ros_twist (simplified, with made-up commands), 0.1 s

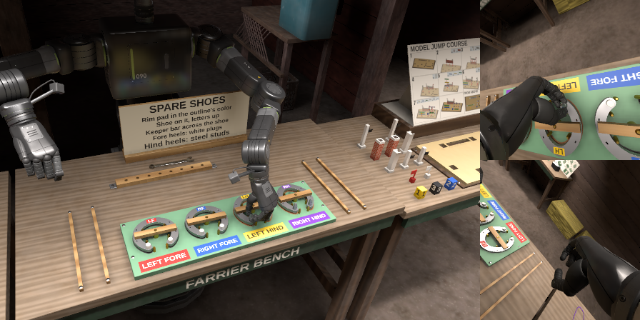R 524 -357 301, 0 1 -100, 94 35 0, 10, tips 17 29 106, 17 65 108, 7 43 74, -10 40 66, -22 39 59. L 582 167 57, -34 -16 -93, -83 -41 38, 6, tips 16 -36 124, 24 -57 125, 6 -56 125, -10 -41 57, -22 -41 52. Base. Camera 1366 -294 920, -72 37 -59, 41 91 7

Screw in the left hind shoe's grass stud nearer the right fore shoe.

right_twist: {linear: {x: 0.000, y: 0.000, z: 0.000}, angular: {x: 0.00, y: 0.00, z: 0.00}}
right_gripper: {position: 0.010}
right_thumb: {thumb_x: 0.000, thumb_y: 0.000, thumb_z: 0.000}
right_index: {index_x: 0.000, index_y: 0.000, index_z: 0.000}
right_middle: {middle_x: 0.000, middle_y: 0.000, middle_z: 0.000}
right_ring: {ring_x: 0.000, ring_y: 0.000, ring_z: 0.000}
right_little: {little_x: 0.000, little_y: 0.000, little_z: 0.000}
left_twist: {linear: {x: 0.000, y: -0.004, z: -0.001}, angular: {x: -0.02, y: -0.03, z: -2.12}}
left_gripper: {position: 0.000}
left_thumb: {thumb_x: 0.005, thumb_y: -0.015, thumb_z: -0.005}
left_index: {index_x: -0.003, index_y: 0.010, index_z: -0.005}
left_middle: {middle_x: 0.000, middle_y: 0.000, middle_z: 0.000}
left_ring: {ring_x: 0.000, ring_y: 0.000, ring_z: 0.000}
left_little: {little_x: 0.000, little_y: 0.000, little_z: 0.000}
cmd_vel: {linear: {x: 0.000, y: 0.000}, angular: {z: 0.00}}
